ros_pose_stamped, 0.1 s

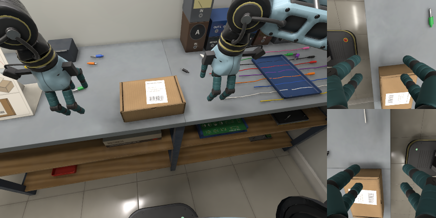R 441 -196 177, 14 0 -99, -99 0 -14, 70, tips 19 -43 131, 19 43 131, -19 43 131, -19 -43 131. L 441 200 176, 14 -1 -99, 99 1 14, 69, tips 19 43 131, 19 -42 131, -19 -43 131, -19 43 131. Base. Head -7 53. Camera 126 -8 506, 59 -8 -80, -13 -99 0
right_pose: {position: {x: 0.4407, y: -0.1959, z: 0.1769}, orientation: {x: -0.705, y: 0.706, z: -0.047, w: 0.049}}
right_gripper: {position: 0.0700}
right_thumb: {thumb_x: 0.0186, thumb_y: -0.0431, thumb_z: 0.1310}
right_index: {index_x: 0.0186, index_y: 0.0430, index_z: 0.1309}
right_middle: {middle_x: -0.0186, middle_y: 0.0428, middle_z: 0.1312}
right_ring: {ring_x: -0.0186, ring_y: -0.0428, ring_z: 0.1311}
left_pose: {position: {x: 0.4405, y: 0.2004, z: 0.1757}, orientation: {x: 0.703, y: 0.708, z: 0.045, w: 0.054}}
left_gripper: {position: 0.0695}
left_thumb: {thumb_x: 0.0185, thumb_y: 0.0433, thumb_z: 0.1308}
left_index: {index_x: 0.0186, index_y: -0.0424, index_z: 0.1311}
left_middle: {middle_x: -0.0186, middle_y: -0.0426, middle_z: 0.1312}
left_ring: {ring_x: -0.0186, ring_y: 0.0433, ring_z: 0.1311}
base: {forward: 0.0000, left: 0.0000, turn_left: 0.000}
head: {pan: -0.126, tilt: 0.929}

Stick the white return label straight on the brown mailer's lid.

right_pose: {position: {x: 0.4416, y: -0.1971, z: 0.1759}, orientation: {x: -0.705, y: 0.706, z: -0.046, w: 0.049}}
right_gripper: {position: 0.0702}
right_thumb: {thumb_x: 0.0186, thumb_y: -0.0429, thumb_z: 0.1308}
right_index: {index_x: 0.0186, index_y: 0.0433, index_z: 0.1309}
right_middle: {middle_x: -0.0186, middle_y: 0.0426, middle_z: 0.1309}
right_ring: {ring_x: -0.0186, ring_y: -0.0429, ring_z: 0.1308}
left_pose: {position: {x: 0.4403, y: 0.2027, z: 0.1765}, orientation: {x: 0.705, y: 0.706, z: 0.050, w: 0.049}}
left_gripper: {position: 0.0702}
left_thumb: {thumb_x: 0.0185, thumb_y: 0.0431, thumb_z: 0.1308}
left_index: {index_x: 0.0186, index_y: -0.0428, index_z: 0.1311}
left_middle: {middle_x: -0.0186, middle_y: -0.0430, middle_z: 0.1312}
left_ring: {ring_x: -0.0186, ring_y: 0.0437, ring_z: 0.1308}
base: {forward: 0.0000, left: 0.0001, turn_left: 0.000}
head: {pan: -0.128, tilt: 0.929}
